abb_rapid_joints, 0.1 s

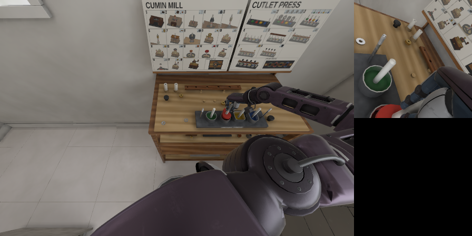R joints 92 114 -114 114 85 -35 -9, 299 -455 122, -3 0 -100, 99 13 -3, 5, tips 12 27 105, 21 42 106, 5 46 105, -8 35 50, -18 34 45. Torso joints 763. Base. Head -30 57. Camera 110 -38 610, 47 -27 -84, -50 -87 0
MoveAbsJ [91.6,114.4,-114.0,113.9,85.4,-34.9,-9.4], vmax, fine, tool0;
g_MoveTo 4.6;
Set_thumb [11.8,26.6,104.9];
Set_index [20.5,42.2,105.5];
Set_middle [5.1,45.5,104.8];
Set_ring [-8.3,34.7,50.2];
Set_little [-18.4,34.0,45.4];
Set_torso [762.7];
Set_base [0.0,0.0,0.0];
Set_head [-29.8,57.3];

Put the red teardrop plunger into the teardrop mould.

MoveAbsJ [91.0,114.2,-114.0,115.3,79.1,-35.0,0.0], vmax, fine, tool0;
g_MoveTo 0.0;
Set_thumb [14.3,34.7,102.7];
Set_index [19.8,39.4,104.5];
Set_middle [4.8,44.7,104.2];
Set_ring [-8.3,34.4,50.1];
Set_little [-17.4,34.0,45.0];
Set_base [0.1,0.1,0.0];
